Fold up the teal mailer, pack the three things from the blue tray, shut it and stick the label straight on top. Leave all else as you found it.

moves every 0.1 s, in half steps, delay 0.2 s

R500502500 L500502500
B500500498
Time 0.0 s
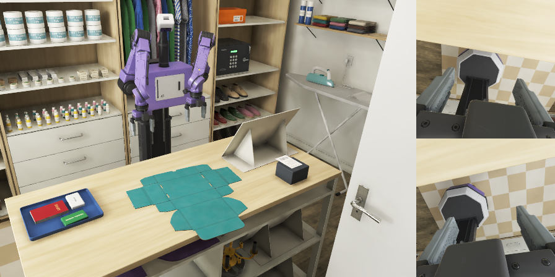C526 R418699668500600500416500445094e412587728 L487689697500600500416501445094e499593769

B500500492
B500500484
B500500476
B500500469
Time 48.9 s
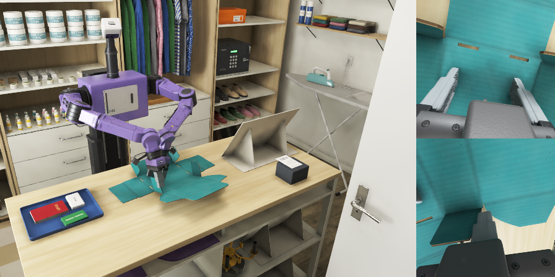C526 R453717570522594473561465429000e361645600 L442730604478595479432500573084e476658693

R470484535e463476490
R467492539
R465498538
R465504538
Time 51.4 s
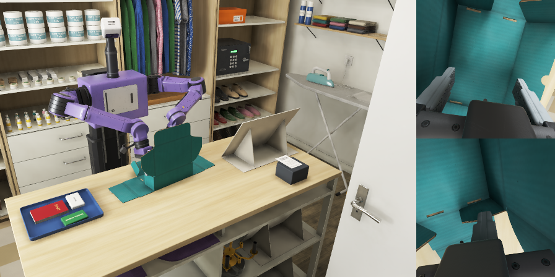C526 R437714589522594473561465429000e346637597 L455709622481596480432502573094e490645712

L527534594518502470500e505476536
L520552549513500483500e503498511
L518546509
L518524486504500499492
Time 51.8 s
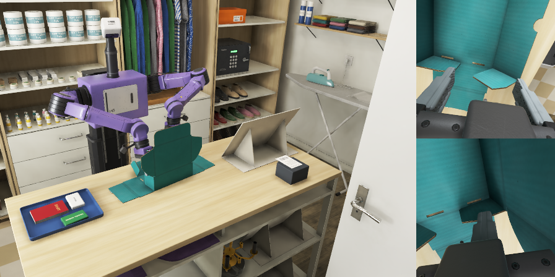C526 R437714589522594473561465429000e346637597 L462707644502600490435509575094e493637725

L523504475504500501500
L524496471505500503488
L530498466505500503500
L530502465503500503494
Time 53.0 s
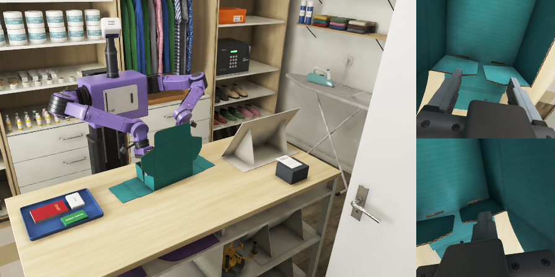C526 R437714589522594473561465429000e346637597 L473713635500600500435500576072e490641715

L503524497
hold
hold
R499496496502502501500
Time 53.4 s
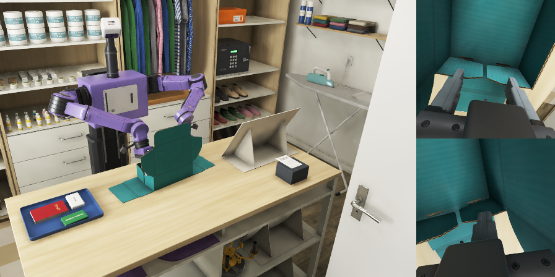C526 R437714589523594473561465429000e346637597 L474714633500600500435499576067e490642713

R495478495504508499500
R478472488513528497500
R463476482520550495500
R446490477526568495500e459484498
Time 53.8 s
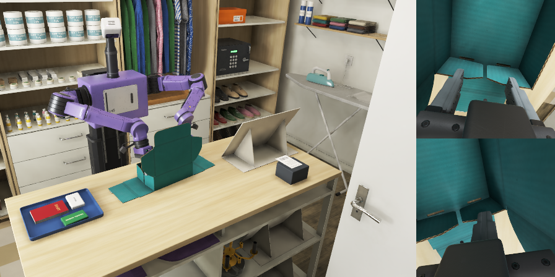C526 R437713589522594474560466428000e346636597 L474714633500600500435500576068e490642713

R440500476528578495500e457488497
R434506474530582497500e455488498
R433508472527584499500e461488500
R433516466527584501500e461492500
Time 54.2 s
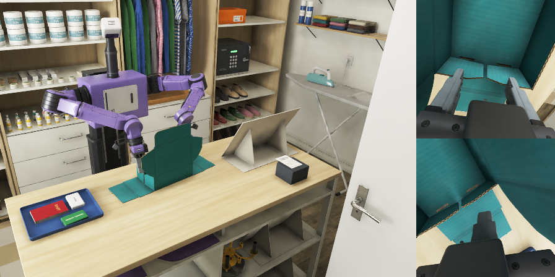C526 R428710586517596480529475407000e339633596 L475714633500600500435500576068e490642713

R430526461524584502500e465496499
R426540451523586506500e468504498
R424552445521586508500e472510497
R425562441518584509500e478516496
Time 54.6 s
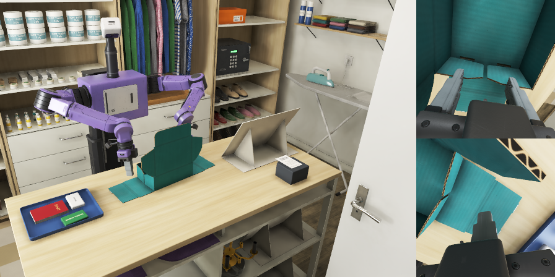C526 R416711580510599489478491403000e332632596 L475714633500600500435500576068e490642713

R430568442514576508500
R449572458511554507500
R472572474505530503500
R490560489
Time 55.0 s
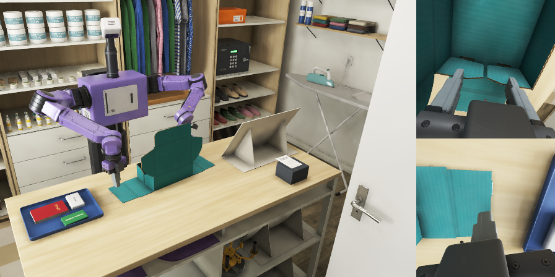C526 R403721571502600498433499425000e328635595 L475714633500600500435500576068e490642713

R499542496
R502524499
hold
hold
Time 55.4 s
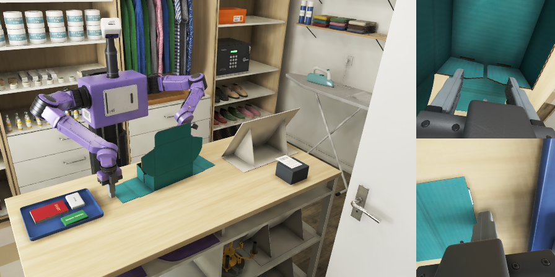C526 R399731568500600500424500435000e330639594 L475714633500600500435500576068e490642713

hold
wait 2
R506506502
R511510505501500502500
R513510507
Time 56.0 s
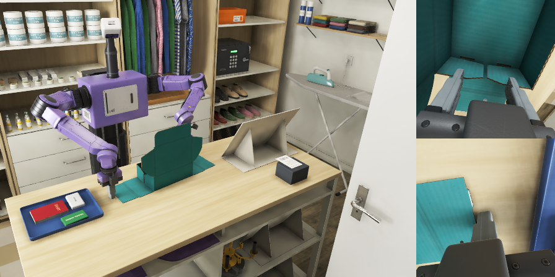C526 R399732568500600500424500435000e330639594 L475714633500600500435500576068e490642713

R513506507
hold
R508504502502500499500
R506502502505500495500
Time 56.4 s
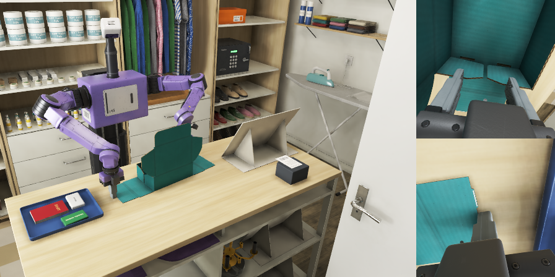C526 R400732569499600500424499435000e332639594 L474714633500600500435500576068e490642713

R506498502509500490500e474510497
R506494502512500487500
R508490502515500481500
R507482504521500477500
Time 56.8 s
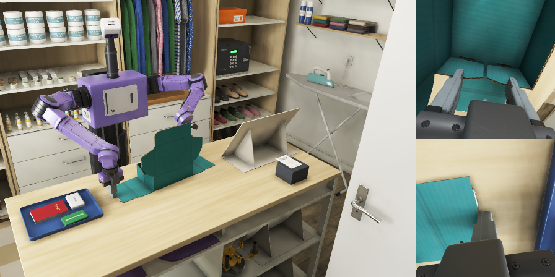C526 R400732569502600503424503435000e330640594 L474714633501600500435500576068e490642713

R509472504527500470500
R513466507538500458500
R516462510545500448500
R520466511549500441500
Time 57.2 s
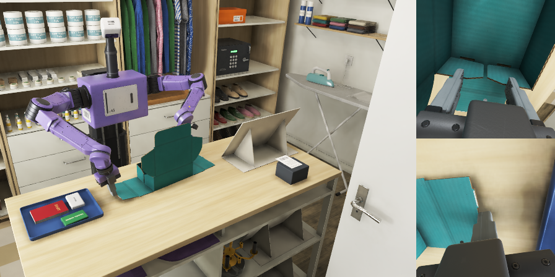C526 R401728570517597515426523437000e323643594 L474714633501600500435500576068e490642713

R523472514546500442500
R526482517536500456500
R528490518524502471500
R521496514
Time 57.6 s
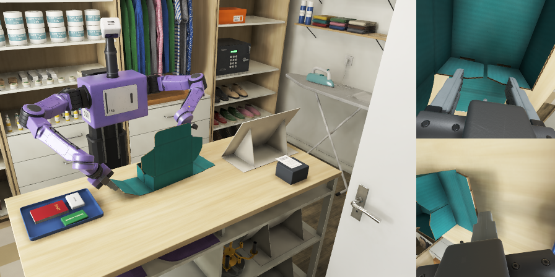C526 R403722572546579541440562449000e314650594 L474714633501600500435500576068e490642713

R513500506506500493500
hold
hold
hold
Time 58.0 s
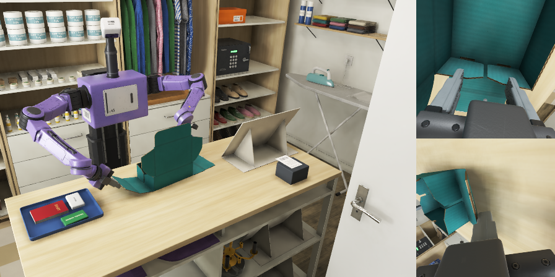C526 R406720574553571546446571454000e314653594 L474714633500600500435500576068e490642713

R507508504500500500514
R514506510500500500528e498504499
R523492516
R533472523500500500515
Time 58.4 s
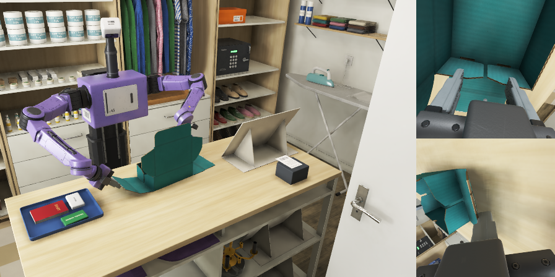C526 R407721574554571546446571454012e314653594 L474714633500600500435500576068e490642713

R543458532
R555456543499500502514
R563466550
R563474550500500500509
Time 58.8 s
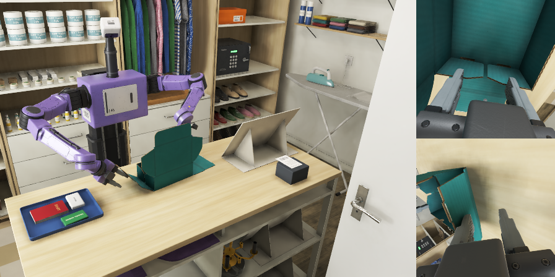C526 R412715579554570546447571454054e314652594 L474714633501600500435500576068e490642713

R561488549
R561498549500500500500
R559508549499500504500
R556512546496500507485e544488497
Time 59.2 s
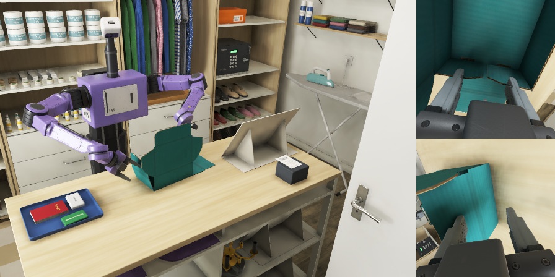C526 R422710587554571546446571454064e319649593 L474714633500600500435500576068e490642713

R551514540488500513500e552478499
R543514534482500520500e553464504
R534514528478498527500e560454508
R524518519476498529500e561448512
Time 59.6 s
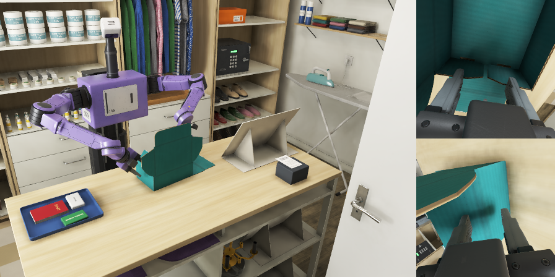C526 R431712595550575543442566451048e326647593 L474714633501600500435500576068e490642713

R514524510476498529500e558450515
R509524504476500529500e554456516
R504526499476500527500e551462518
R502526499479500525497
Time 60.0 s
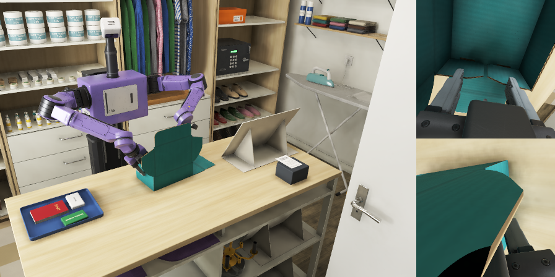C526 R435714598536588532433548443049e337639594 L474714633500600500435500576068e490642713

R501528496479500525500
R501528496479500525495
R501528496479500525500
R499530496479500525500
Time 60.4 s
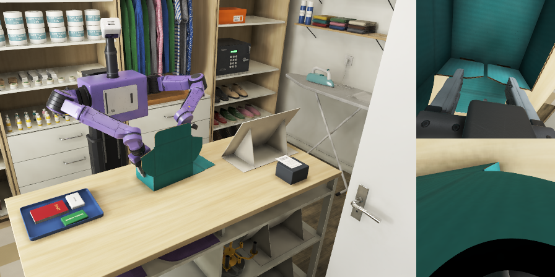C526 R435718599522595520428530438044e346634597 L474714633500600500435500576068e490642713

R497536495473500530500
R497540495469500537507e580486542
R498540493466500541500
R496538493469500537500
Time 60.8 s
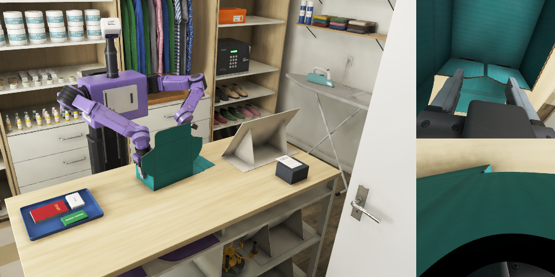C526 R434722598507600506424509435044e356630602 L474714633500600500435500576068e490642713

R496526493479500523493
R495514495492498508484
R496504493501500498500
R497504495505500495490
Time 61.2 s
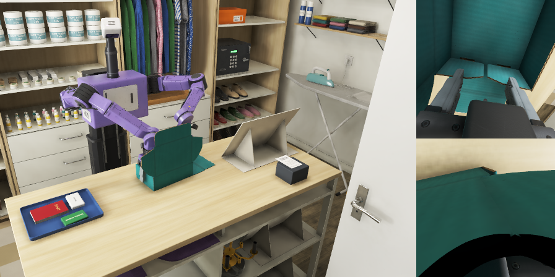C526 R433727597488599490425484436040e369630609 L474714633500600500435500576068e490642713

R497502495506500493500
R499504496506500493490
R499502496506500491490
R501504498508500492490
